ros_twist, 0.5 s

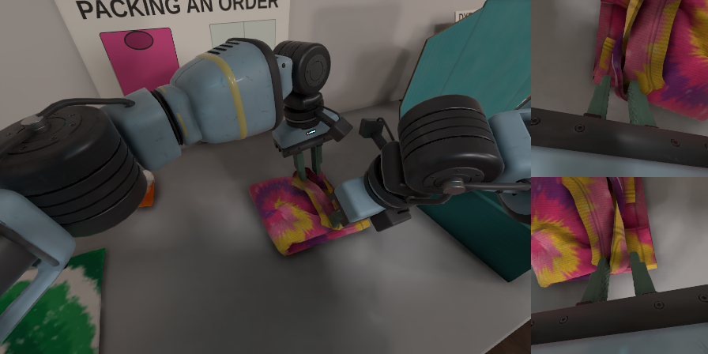R 498 -136 41, 35 14 -93, 37 -93 0, 28. L 618 -92 40, -1 -19 -98, -35 92 -18, 24. Base. Head 0 42. Camera 243 0 361, 74 0 -67, 0 -100 0

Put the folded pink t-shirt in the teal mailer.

right_twist: {linear: {x: 0.009, y: -0.025, z: 0.021}, angular: {x: -0.15, y: -0.05, z: 0.00}}
right_gripper: {position: 0.034}
left_twist: {linear: {x: 0.009, y: -0.026, z: 0.021}, angular: {x: -0.14, y: -0.07, z: 0.00}}
left_gripper: {position: 0.034}
cmd_vel: {linear: {x: 0.000, y: 0.000}, angular: {z: 0.000}}
head: {pan: 0.00, tilt: 0.00}
